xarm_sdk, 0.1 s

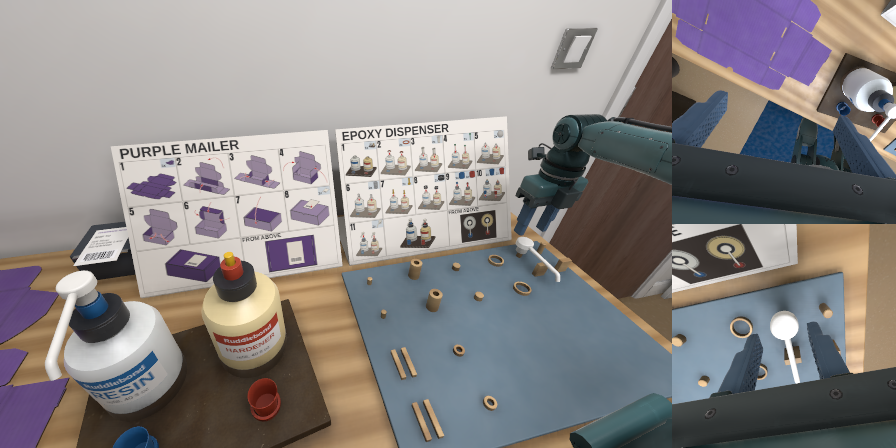R 471 -599 93, 2 0 -100, -9 -100 0, 47. L 412 442 423, 0 0 -100, 16 -99 0, 110. Base. Head -19 36. Camera 112 -28 488, 76 -26 -59, -32 -95 0
right.set_servo_cartesian([471.5, -599.3, 93.2, 179.9, -1.2, -5.0])
right.set_gripper_position(365)
left.set_servo_cartesian([411.8, 442.2, 423.1, -179.9, 0.2, 9.4])
left.set_gripper_position(850)
base.move(0.0, 0.0, 0.0)
head.move(-18.8, 36.5)

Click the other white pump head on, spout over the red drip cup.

right.set_servo_cartesian([470.5, -599.0, 82.2, 179.9, -1.2, -5.5])
left.set_servo_cartesian([411.8, 442.1, 422.9, -179.9, 0.2, 9.4])
head.move(-18.7, 36.4)
